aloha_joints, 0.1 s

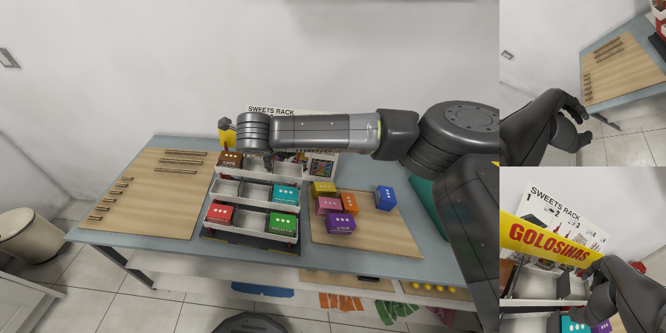R joints 102 12 -98 98 56 -105 114, 510 -31 246, 17 -10 -98, 84 -51 19, 35, tips 15 12 124, 16 81 125, 6 43 74, -10 41 66, -21 39 59. L joints 108 136 -71 139 93 -84 19, 167 481 291, 0 0 -100, -96 -29 0, 18, tips 13 -29 124, 21 -62 125, 4 -62 125, -10 -40 66, -22 -39 60. Torso joints 314. Base. Camera 86 10 611, 73 7 -68, 9 -100 0
[1.887, 2.378, -1.240, 2.422, 1.621, -1.469, 0.326, 0.19, 0.013, -0.029, 0.124, 0.021, -0.062, 0.125, 0.004, -0.062, 0.125, -0.010, -0.040, 0.066, -0.022, -0.039, 0.060, 1.776, 0.205, -1.703, 1.712, 0.973, -1.826, 1.981, 0.36, 0.015, 0.012, 0.124, 0.016, 0.081, 0.125, 0.006, 0.043, 0.074, -0.010, 0.041, 0.066, -0.021, 0.039, 0.059, 0.314, 0.000, 0.000, 0.000]

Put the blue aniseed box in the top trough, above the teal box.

[1.887, 2.379, -1.240, 2.422, 1.619, -1.469, 0.326, 0.19, 0.014, -0.029, 0.125, 0.021, -0.062, 0.125, 0.005, -0.062, 0.125, -0.010, -0.040, 0.067, -0.021, -0.039, 0.060, 1.857, 0.288, -1.844, 1.742, 1.077, -1.797, 2.123, 0.36, 0.015, 0.012, 0.124, 0.016, 0.081, 0.125, 0.006, 0.043, 0.074, -0.010, 0.041, 0.066, -0.021, 0.039, 0.058, 0.314, 0.000, 0.000, 0.000]
